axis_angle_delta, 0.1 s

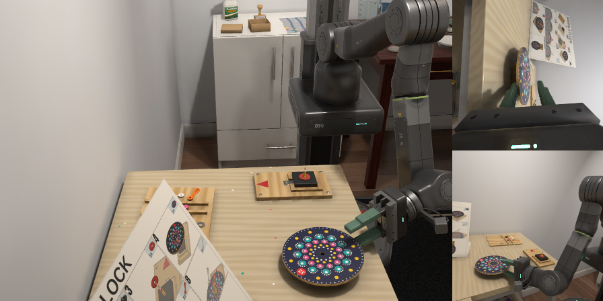R 717 -117 51, 40 -89 -21, 9 -19 98, 41. Camera 1432 -363 686, -86 -1 -51, 1 100 -3

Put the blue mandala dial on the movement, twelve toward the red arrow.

position: 0.0 0.0 0.0; rotation: 0.72 0.69 0.03 0.1; gripper: 0.1
